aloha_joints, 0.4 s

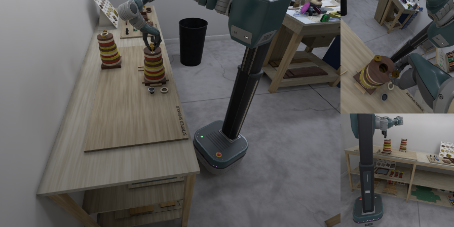R joints 106 48 -111 84 125 -111 -137, 470 -257 1117, 0 -1 -100, -99 11 0, 18, tips 15 30 124, 24 63 125, 6 63 125, -10 42 58, -22 41 53. Torso joints 789. Base. Camera 891 630 1584, -36 -60 -71, -85 52 -1
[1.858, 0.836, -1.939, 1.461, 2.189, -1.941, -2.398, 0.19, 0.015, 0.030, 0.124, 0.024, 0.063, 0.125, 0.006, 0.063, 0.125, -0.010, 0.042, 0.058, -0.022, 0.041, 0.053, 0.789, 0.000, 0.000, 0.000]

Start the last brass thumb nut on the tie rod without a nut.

[1.845, 0.836, -1.939, 1.456, 2.179, -1.933, -2.406, 0.02, 0.016, 0.043, 0.121, 0.023, 0.057, 0.123, 0.005, 0.056, 0.122, -0.010, 0.043, 0.057, -0.022, 0.042, 0.051, 0.789, 0.000, 0.000, 0.000]
